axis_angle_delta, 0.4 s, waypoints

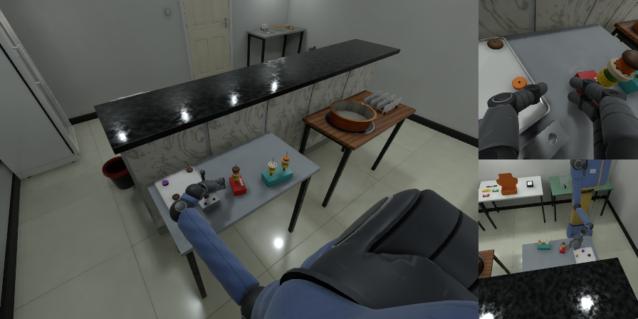R 805 -432 85, 47 -63 -62, -67 -71 22, 38, tips 0 -31 177, 15 30 178, -15 30 178. Base. Head -38 42. Camera 121 -56 955, 58 -46 -67, -62 -78 0

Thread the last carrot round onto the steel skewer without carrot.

position: 8.6 3.9 -2.2; rotation: 0.41 0.28 -0.87 5.4; gripper: 3.8; thumb: 0.0 0.0 0.0; index: 0.0 0.0 0.0; middle: 0.0 0.0 0.0
base: 0.0 0.0 0.0
